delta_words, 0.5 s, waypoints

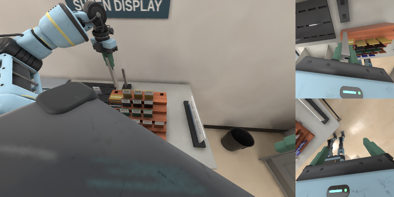R 361 243 40, 0 100 0, 84 0 -54, 110. L -203 263 498, -1 100 0, 90 1 -44, 20. Base. Head 33 47. Camera 587, 0 73 68, 100 0 0

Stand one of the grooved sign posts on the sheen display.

R right 0 L left 5 down 5 near 27 ccw 22 close 20 B500500500
